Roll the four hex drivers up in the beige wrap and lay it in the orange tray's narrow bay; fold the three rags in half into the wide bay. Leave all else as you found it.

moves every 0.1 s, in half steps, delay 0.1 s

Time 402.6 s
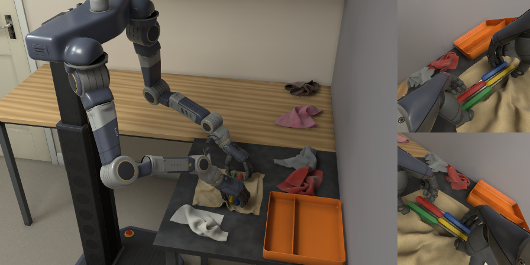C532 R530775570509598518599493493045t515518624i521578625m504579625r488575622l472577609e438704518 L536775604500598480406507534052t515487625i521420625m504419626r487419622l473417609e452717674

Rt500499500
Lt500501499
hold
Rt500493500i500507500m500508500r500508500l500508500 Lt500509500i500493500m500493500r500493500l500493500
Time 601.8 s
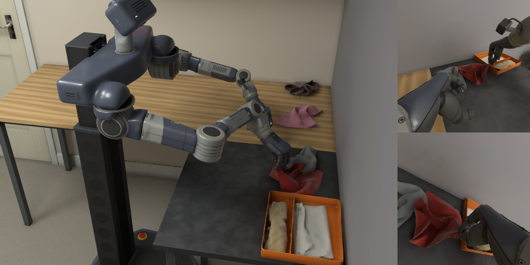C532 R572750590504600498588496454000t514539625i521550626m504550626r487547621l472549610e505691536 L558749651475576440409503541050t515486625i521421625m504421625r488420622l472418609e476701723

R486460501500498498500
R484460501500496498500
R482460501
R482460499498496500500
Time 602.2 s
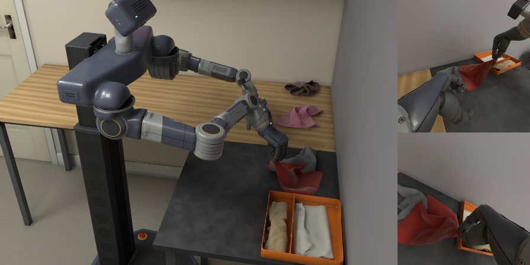C532 R570742590505600498589495455000t514539625i521550626m504550626r487547621l472549610e505687534 L558749651475576440409503541050t515486625i521421625m504421625r488420622l472418609e476701723

R480458498498496498500
R480454498498496498500e499476490
R478454498500496498500e499476490
R478454496500496498500e497476486
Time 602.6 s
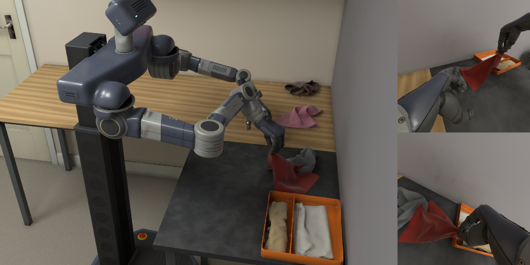C532 R566732590506600497591493458000t514539625i521550626m504550626r487547621l472549610e505683531 L558749651475576440409503541050t515486625i521421625m504421625r488420622l472418610e476701723

R476456496498494498500e497480488
R476456496498494498500e497478488
R476458496500496498500e495480488
R474458496500496498500e495478488
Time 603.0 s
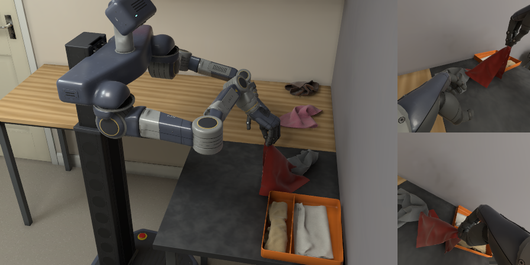C532 R561722589508600496592491462000t514539625i521550626m504550626r487547621l472549610e504678528 L558750651475576440409503541050t515486625i521421625m504421625r488420622l472418609e476701722

R474460496498494498500
R474462496
R472464496500496498500
R470468496500496498500
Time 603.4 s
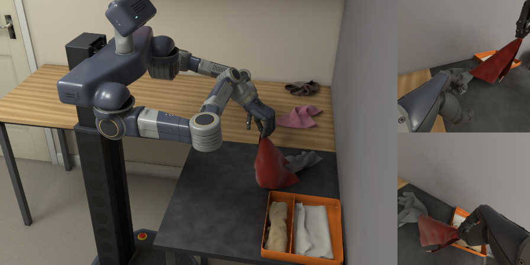C532 R556714589510599496593489465000t514539625i521550626m504550626r487547621l472549610e503673525 L558749651475576440409503541050t515486625i521421625m504421625r488420622l472418609e476702723

R470468494500496498500
R470470494498496500500
R470470496498496500500
R468472494500496498500
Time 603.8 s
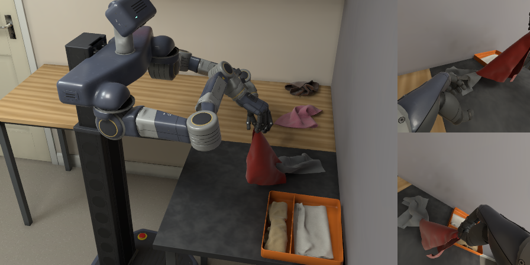C532 R550707588511599496594488468000t514539625i521550626m504550626r487547621l472549610e501670523 L558749651475576440409503541050t515486625i521421625m504421625r488420622l472418609e476702723

R466472493500496498500
R465474491e493478489
R465476491500496498500e489468489
R466478493e485460485
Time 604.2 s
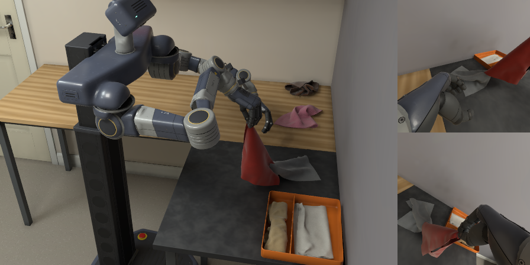C532 R544702587512599496595487470000t514539625i521550626m504550626r487547621l472549610e500667520 L558749651475576440409503541050t515486625i521421625m504421625r488420622l472418609e476701723

R478486496e490472493
R492494497
hold
hold
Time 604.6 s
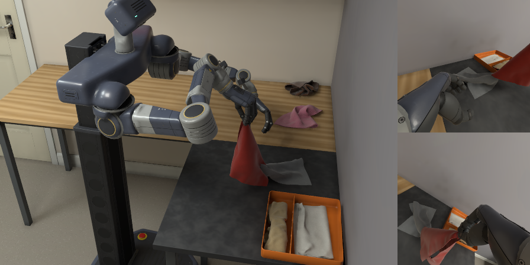C532 R540699586513599496595486471000t514539625i521550626m504550626r487547621l472549610e498661518 L558749651475576440409503541050t515486625i521421625m504421625r488420622l472418609e476701723

hold
hold
hold
hold
